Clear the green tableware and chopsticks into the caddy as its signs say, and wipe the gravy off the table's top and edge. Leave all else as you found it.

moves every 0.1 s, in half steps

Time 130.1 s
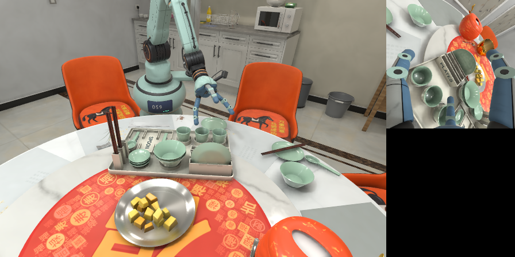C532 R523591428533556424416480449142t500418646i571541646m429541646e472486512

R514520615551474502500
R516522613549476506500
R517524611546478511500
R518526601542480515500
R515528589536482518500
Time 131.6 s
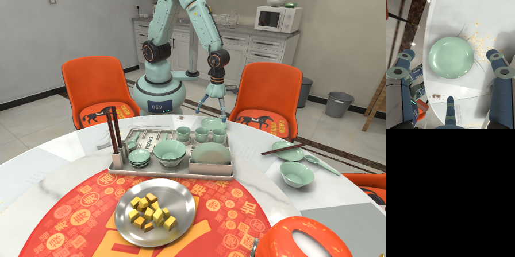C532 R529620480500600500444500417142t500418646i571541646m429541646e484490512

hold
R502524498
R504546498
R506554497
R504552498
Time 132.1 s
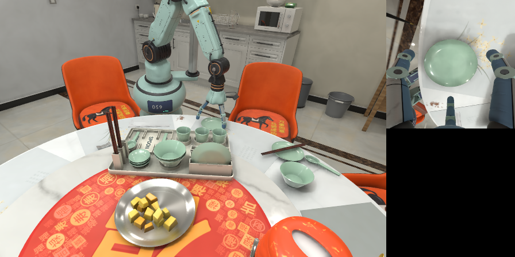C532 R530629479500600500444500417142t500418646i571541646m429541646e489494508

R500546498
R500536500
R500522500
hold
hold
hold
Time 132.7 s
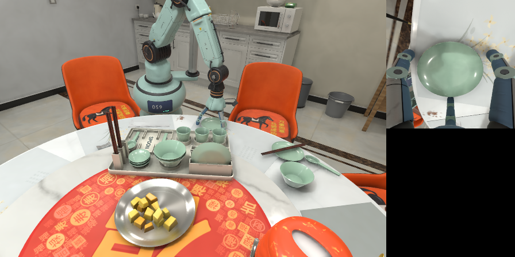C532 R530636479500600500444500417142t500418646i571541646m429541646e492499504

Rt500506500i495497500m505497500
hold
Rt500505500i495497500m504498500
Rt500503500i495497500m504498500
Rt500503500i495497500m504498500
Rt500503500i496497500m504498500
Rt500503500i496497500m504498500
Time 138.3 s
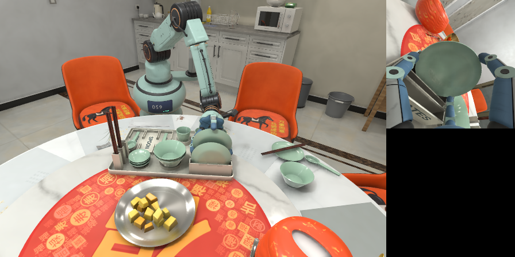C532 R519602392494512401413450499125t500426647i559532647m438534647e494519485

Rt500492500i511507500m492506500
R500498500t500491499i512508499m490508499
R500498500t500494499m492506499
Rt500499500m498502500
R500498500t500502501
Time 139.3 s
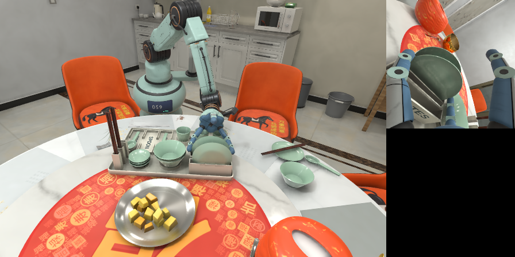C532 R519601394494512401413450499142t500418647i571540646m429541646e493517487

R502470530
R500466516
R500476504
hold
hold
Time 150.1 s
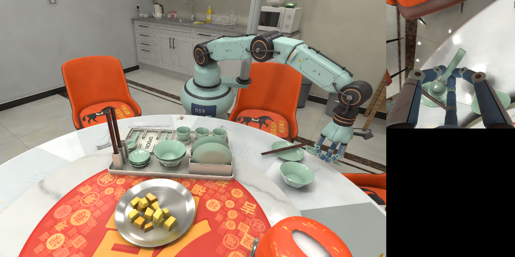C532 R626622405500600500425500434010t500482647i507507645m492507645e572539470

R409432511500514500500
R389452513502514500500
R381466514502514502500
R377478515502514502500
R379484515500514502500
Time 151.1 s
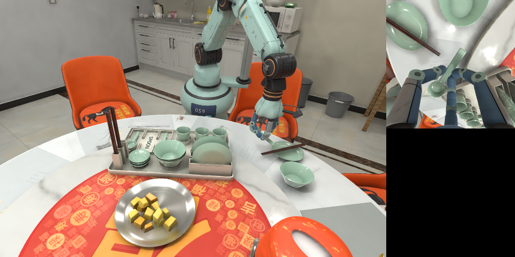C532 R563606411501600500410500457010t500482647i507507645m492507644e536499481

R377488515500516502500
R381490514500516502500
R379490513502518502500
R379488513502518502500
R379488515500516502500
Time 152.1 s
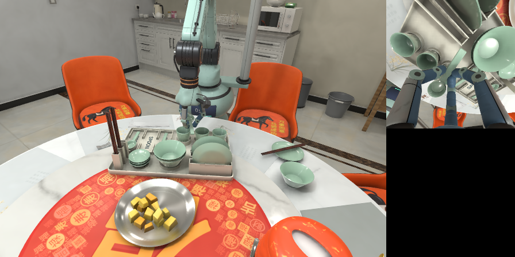C532 R496600418501600500401501486010t500481647i507507644m492507644e510490490

R379496515500514502500
R379506513500514502500
R383520514500514502500
R397544513500514502500
R415564510500514502500
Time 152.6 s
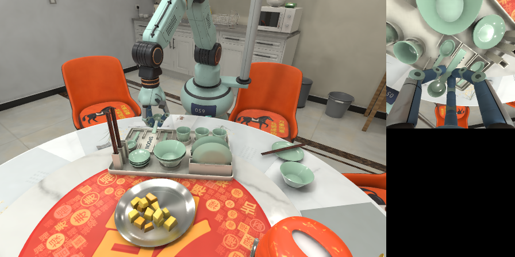C532 R464604422501600500400501500010t500481647i507507644m492507644e497496488

R450566506500512502500t500510496i497492497
R480552502
R496526500500502502500
R500508500i494494496m505495497
hold
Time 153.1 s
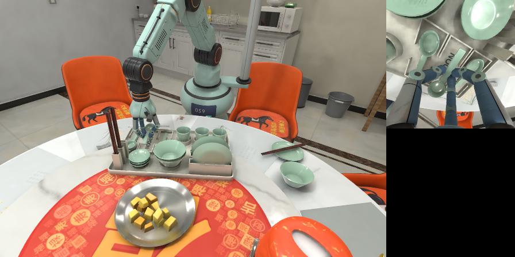C532 R457615423500600500400500506010t500481647i507506644m492506644e492501483

hold
R502518500
R502534500
R500538500
R500532502
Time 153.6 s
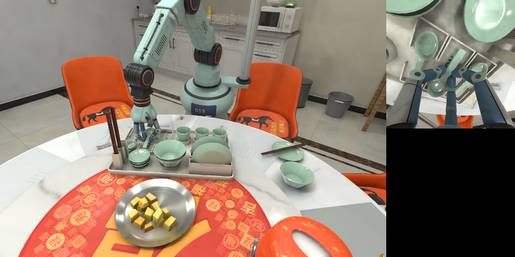C532 R457620423500600500400500506010t500481647i507507644m492507644e491504481

R500518502
hold
hold
hold
Rt500505498i497497498m502497498
Rt500499500i499500500m501500500
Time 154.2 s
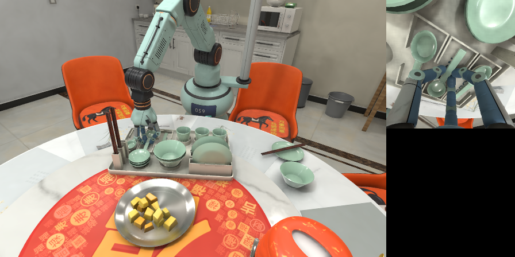C532 R457623423500600500400500506010t500481647i507507644m492507644e491505480

R500498500t500498500i502501500m498501500
Rt500496500i504502500m496502500
Rt500496500i505502500m496502500
hold
Rt500501499i506502501m495502501
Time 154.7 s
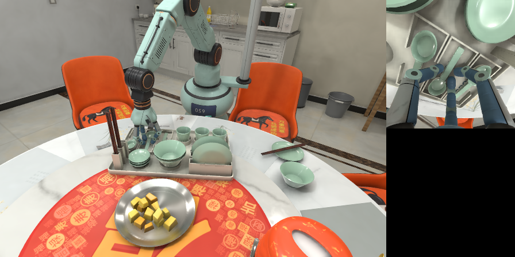C532 R457623423500600500400500506020t500476647i512509645m488509644e491505480

Ri506502502m494502502
Ri506501502
Rt500501500m496501501
R500488500
R500470500m498500501
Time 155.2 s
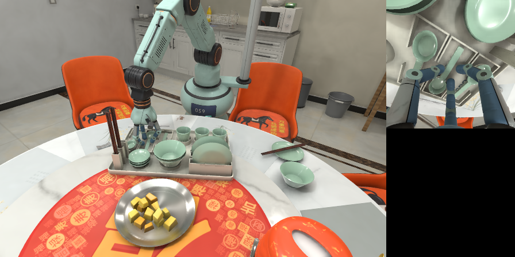C532 R457621423500600500400500506027t500478647i518510647m482511646e491504481

R500458500
R500456500
R500468500
hold
hold
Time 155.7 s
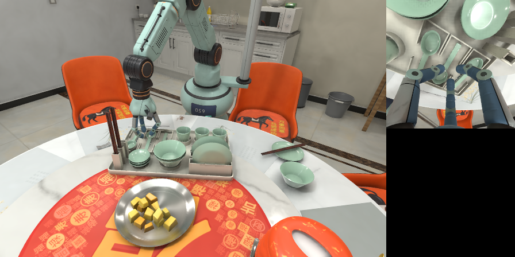C532 R457613423500600500400500506027t500478647i518511647m481511647e493500484

R500500498
hold
R508488501500494500500t500492500i508504500m493504500
R520466502500484500500
R549452502500472500500
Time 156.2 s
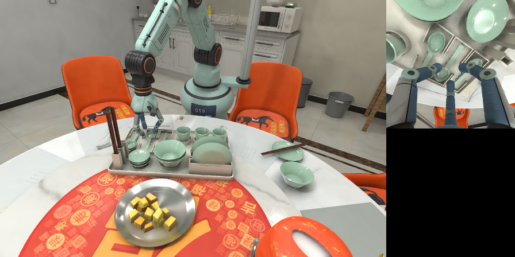C532 R460609423500600500400500497041t500471647i524514647m475514647e495498486

R587456504500464500500i503502500
R613466504500462500500
R624480505500464500500
R626490505502464498500
R627496505502462498500
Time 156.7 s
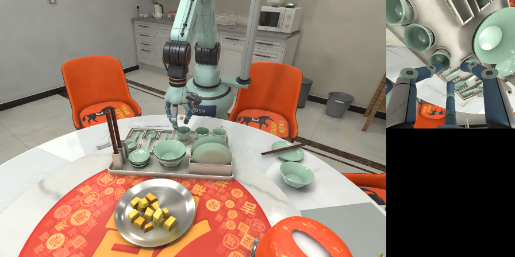C532 R492602425499600500407499463044t500470647i526515647m474515647e508489493

R624498505500460498500
R626498505500456498500
R628500507502454498500
R626500505502454498500
R626500505500452498500
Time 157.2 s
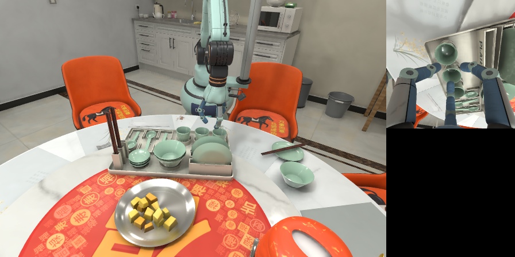C532 R523602426499600500427500431044t500470647i526515647m474515647e519486495

R627500505500450498500
R627500505500452498500
R626500505502452498500
R626500505502452498500
R626500505500452498500
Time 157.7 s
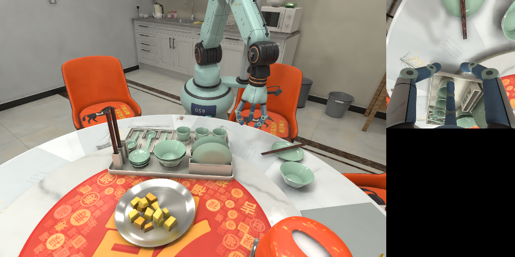C532 R561602428499600500470500405044t500470647i526515647m474515647e531488493

R625500503500456498500
R627502505500458500500
R625510503500460498500
R624522505500458498500
R613540504500456498500
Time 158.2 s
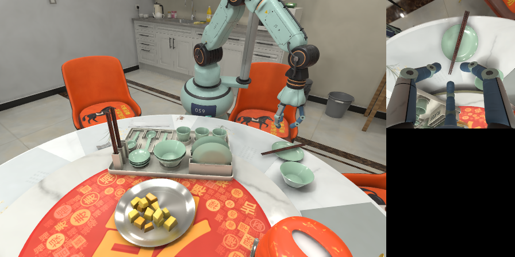C532 R592604430499600500506500400044t500470647i526515647m474515647e547495488

R599562504500454498500
R571572501500460498500
R536566500500474498500
R510544501500486498500
R502518500
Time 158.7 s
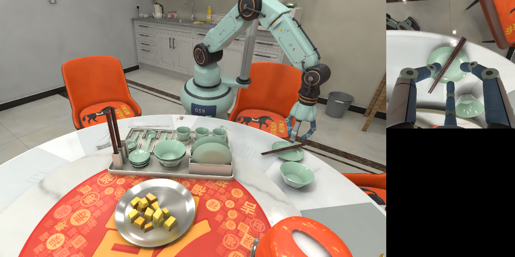C532 R608619431500600500536500407044t500470647i526515647m474515647e559507482

R500504500
hold
R498500500
R496510498
R493530495500502500500
R493544495
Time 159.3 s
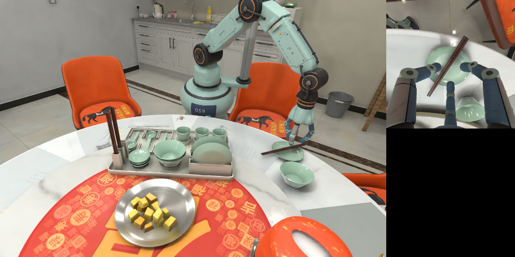C532 R607624430500600500535500406044t500470647i526515647m474515647e559508481

R495544495500502500500
R496542497
R498536498
R500524500
R500512500
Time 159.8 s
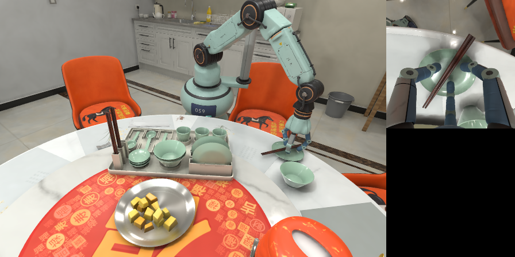C532 R606633429500600500535500406044t500470647i526515647m474515647e561514478

hold
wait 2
Rt500505500i495497500m505497500
hold
Rt500505500i495497500m505497500
Rt500505500i495497500m505497500
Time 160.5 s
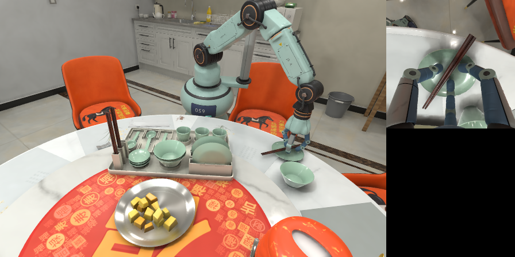C532 R606634429500600500535500406034t500475647i522512647m478512647e561514477

Rt500505500i495497500m505497500
Rt500505500i495497500m505497500
Rt500505500i495497500m505497500
Rt500505500i495497500m505497500
Rt500501500i495497500m506497500
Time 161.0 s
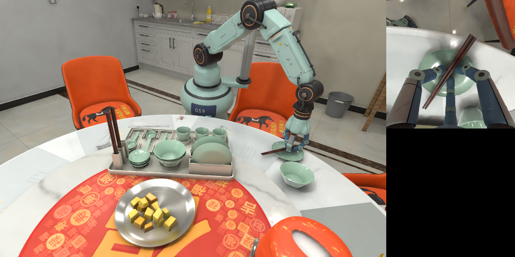C532 R606633429500600500535500406020t500482647i515509647m485509647e561514477

Rt500500499i494496499m501499499
Ri494496499
Rt500505498i496497497m505496497
Rt500512496i491494494m513492494
Rt500518492i485490489m519488489
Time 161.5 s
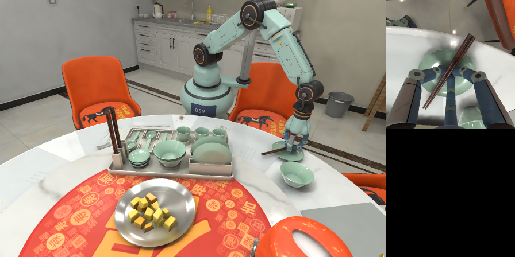C532 R606634429500600500535500406012t500481647i509507646m491507646e561514477

R500488500t500519491i484488489m517488489
R500468502498500498500t500517491i485488489m515488489
R492442503489504493500
R478412503480512486500
R454404504476518483500
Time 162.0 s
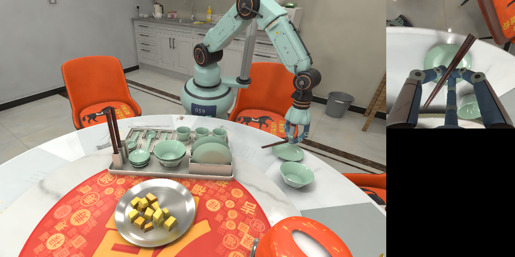C532 R605624429504600494532493406007t500482647i506506644m495506644e555503484

R426412507476524481500
R406426507477530481500
R394440507480532482500
R390452507482532484500
R386460506482534484500
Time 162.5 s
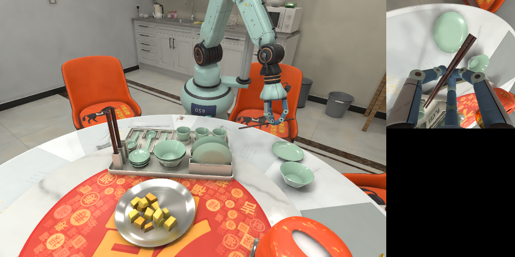C532 R582603430517594470504469405007t500482647i506506644m495506644e533483502

R384466506482538484500
R384466506482540482500
R382466506479540478500
R384466504479542476500
R381466500477544477500
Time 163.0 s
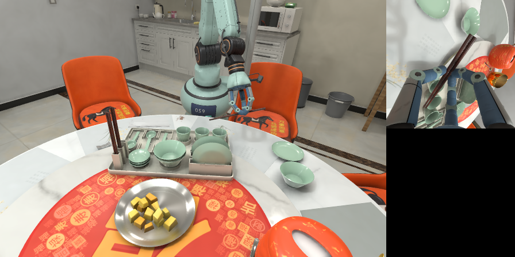C532 R548593431518581444459455421007t500482647i506506644m495506644e520476520

R381466496475542477500
R378464491475542475500
R379464486475542473500
R383466482475540475500
R381466478473538475500
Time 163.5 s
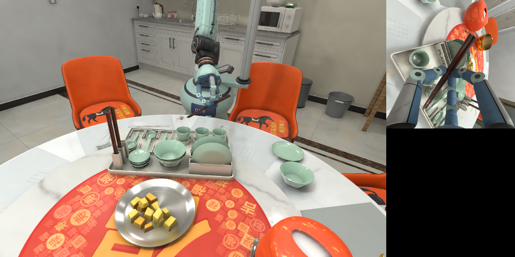C532 R515583428511562422423456455007t500482647i506506644m495506644e518474527

R384466474473532475500
R386468470473530473500
R385468468473526473500
R387468465473520475500
R389468463471516477500
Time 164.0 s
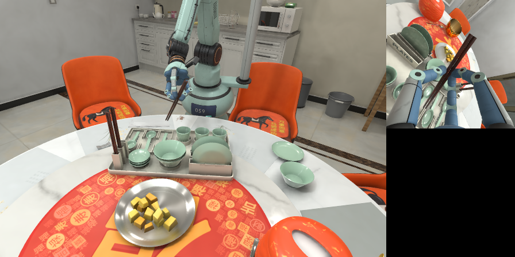C532 R484573419503539408405471485007t500482647i506506644m495506644e511477517

R389470463472514481500
R387472463472510483500
R387474463474508485500
R385482462474504485500
R389496463472498481500i487489490m513487489
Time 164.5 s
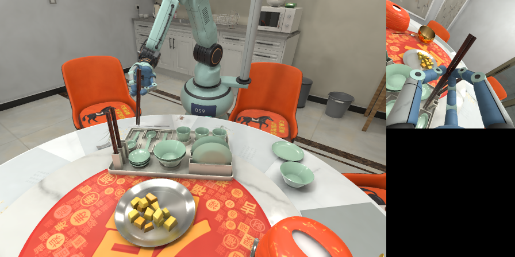C532 R456566410500517401401484498007t500482647i506506644m495506644e494487504

R408512471473492479500
R442528483481492480500
R475526493490494487500i486489489m514489489
R496512498495498495500
hold
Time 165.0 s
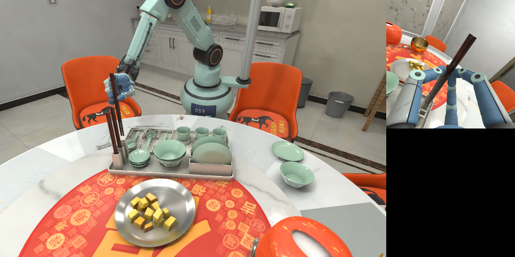C532 R439570404507500400400500493007t500482647i506506644m495506644e478499495

hold
R500502500
R498508500500498500500
R496516500
R494522501498498500500
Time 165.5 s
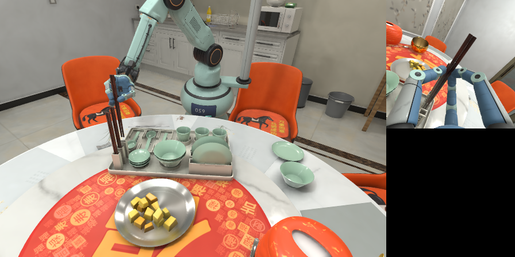C532 R439572404508500400400500492007t500482647i506506644m495506644e476501495

R494524503498496500500
R496524502
R498522500
R500516500
R500508500
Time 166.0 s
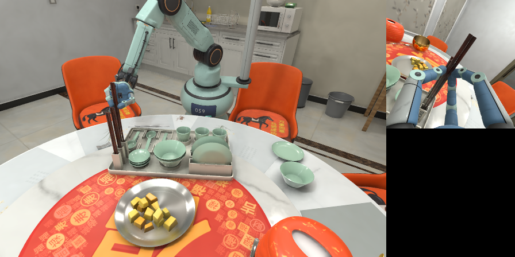C532 R438577404509499400400500491007t500482647i506506644m495506644e473505492

hold
hold
hold
R500520500
R500540500
R498548500
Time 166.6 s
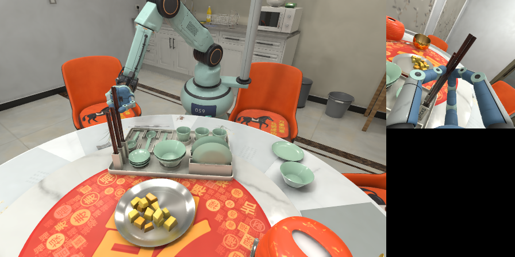C532 R438581405509499400400500491007t500482647i506506644m495506644e471508491

R500548500
R500544500
R500538500
R500522500
R502508500
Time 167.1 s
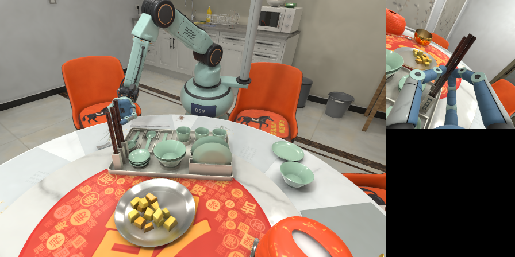C532 R438592405509499400400500491007t500482647i506506644m495506644e467516487

hold
hold
R498498500t500513494i489492492m511491492
Rt500505498i496497498m504497498
R500496500t500499500i501500500m499500500
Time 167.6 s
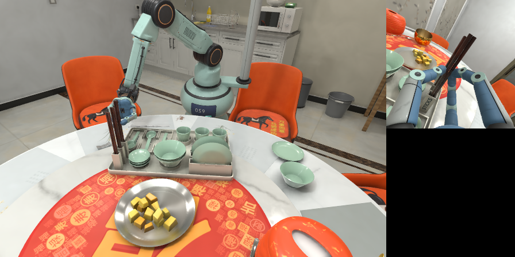C532 R438592405509499400400500491008t500482647i506506644m494506644e467516487

Rt500497500i503501500m497501500
Rt500496500i504502500m496502500
R500498504t500484499i518509501m481509501
R498496520502504498500t500473499i529515502m471515502
R497494541505508495500t500468500i535518502m465518502
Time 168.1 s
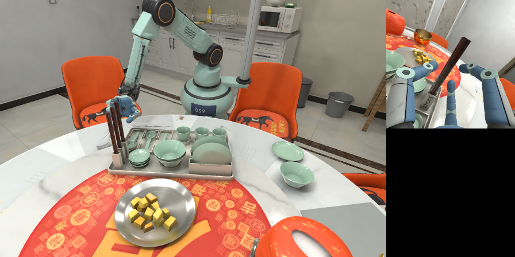C532 R438592406508499400400500492044t500464647i523515646m477515646e467514488

R497488557507510495500t500466500i536519501m464519501
R501482558510510497500t500478500i526514500m474514500
R531480537521512506500i515508499
R566484510534510516500
R598492498539504519500
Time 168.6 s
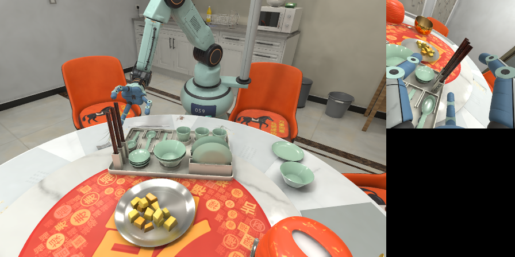C532 R447588417497519402400495502121t500431647i559534647m441534647e478499496

R617504498536496516500m499501499
R623512497532490512500
R622514495528486513500
R620516495530482516500
R622516495535480522500
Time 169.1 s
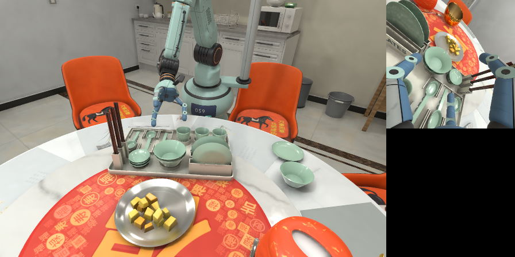C532 R480592417502547412403481488122t500431647i560534647m440535646e500486502

R622516493537478526500
R624514489538476528500
R619514484535474526500
R618516480535472524500
R620518475537472524500
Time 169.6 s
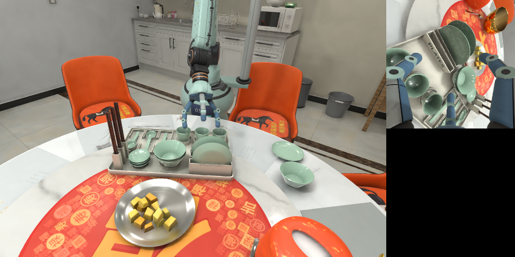C532 R514597413505574433416467457122t500431647i560534647m440535646e515480508

R621518471537472524500
R617520466535474522500
R618522463535474520500
R618522461534476518500
R617518456534478514500
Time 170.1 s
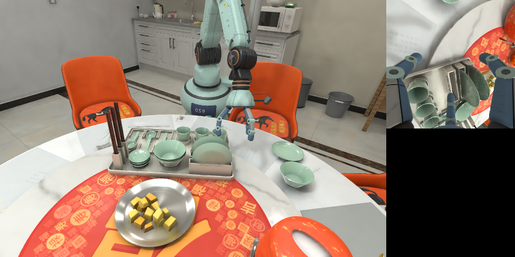C532 R543601406501591458434469431122t500431647i560534647m440535646e525487495

R613518452531480510500
R609520451527480509500
R609520451521482506500
R609522451516484502500
R601528453516486500500
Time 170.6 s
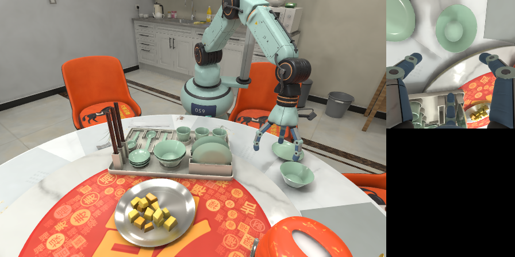C532 R577608393499599484451485414122t500431647i560534647m440535646e542506476

R585532457516486500500
R570536463516488498500
R557538471516490498500
R534536482512494499500
R517532490510496499500
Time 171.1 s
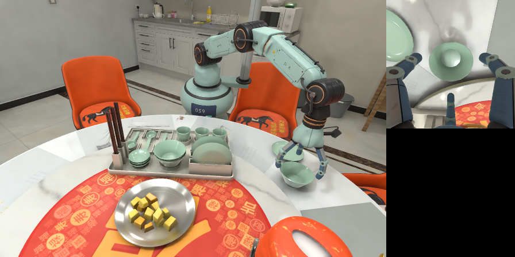C532 R592617386500600498459498409122t500431647i560534647m440535646e554532463

R505518495
hold
hold
hold
hold
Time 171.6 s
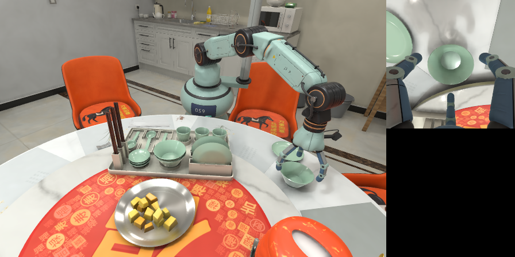C532 R592619386500600500459500409122t500431647i560534647m440535646e555536462

R502520498
R502540498
R502548498
R500540498
R500524500
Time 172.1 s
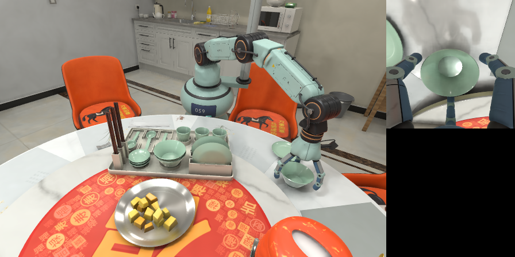C532 R593628385500600500459500409122t500431647i560534647m440535646e556541460

hold
hold
hold
Rt500512500i490495500m511493501
hold
Rt500510500i491495500m510494500
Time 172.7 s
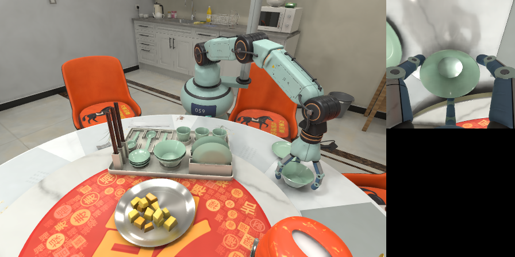C532 R593629385500600500459500409110t500438647i555532647m446532647e556542460

Ri497498500m503498500
Rt500496500i496498500m503498500
Rt500494500i497498500m503498500
Rt500501500i491495500m509495500
Rt500508500i487492499m514492499
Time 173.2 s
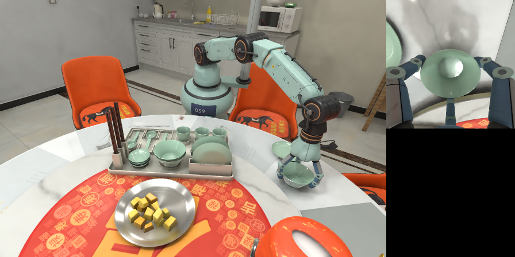C532 R593629385500600500459500409096t500439647i547527647m454527647e556542460

hold
Rt500513499i483491497m518490497
R500486500i484492498m516491498
R500462500t500510500i486493499m515492498
R498430500t500506500i489494499m511494499
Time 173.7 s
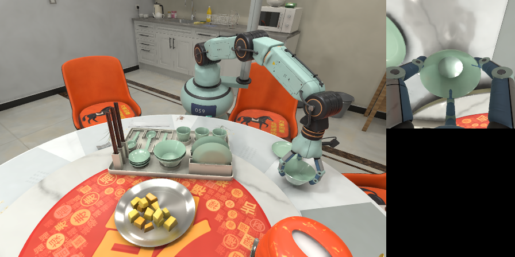C532 R593624385500600500459500409091t500442646i545526646m455526647e555540461

R496396500500498500500t500504501i492496500m509495500
R488378499t500503501i494497500m507496500
R472378501500496500500t500502501i495498500m505497500
R450384504502494502500i496498500
R427398509502494502500t500504500i494498500m506497500
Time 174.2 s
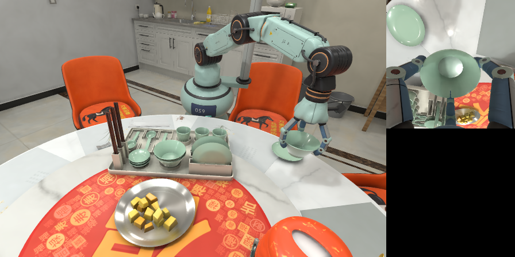C532 R584593386500600500463500407094t500440647i546526647m454526647e551526465

R404418510500494500500t500506500i493497500m508496500
R389442512500494500500i491496499m509495499
R379464513
R374480511500496500500
R370490512500494500500i493497500m508496500
